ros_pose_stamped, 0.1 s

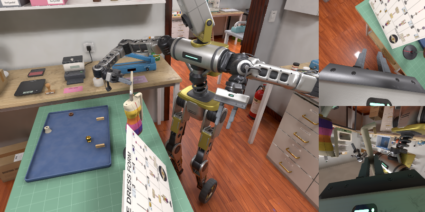R 340 -227 242, -33 93 -15, -85 -36 -38, 14. L 370 332 282, 49 9 -86, 18 -98 0, 31. Base. Camera 948 556 751, -60 -57 -56, -68 73 0
right_pose: {position: {x: 0.3404, y: -0.2273, z: 0.2422}, orientation: {x: -0.691, y: 0.309, z: 0.448, w: 0.476}}
right_gripper: {position: 0.0140}
left_pose: {position: {x: 0.3697, y: 0.3323, z: 0.2821}, orientation: {x: -0.962, y: -0.088, z: -0.259, w: 0.021}}
left_gripper: {position: 0.0312}
base: {forward: 0.0000, left: 0.0000, turn_left: 0.000}

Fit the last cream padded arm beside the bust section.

right_pose: {position: {x: 0.3350, y: -0.2150, z: 0.2510}, orientation: {x: -0.634, y: 0.307, z: 0.505, w: 0.499}}
right_gripper: {position: 0.0095}
left_pose: {position: {x: 0.3694, y: 0.3322, z: 0.2815}, orientation: {x: -0.962, y: -0.088, z: -0.259, w: 0.021}}
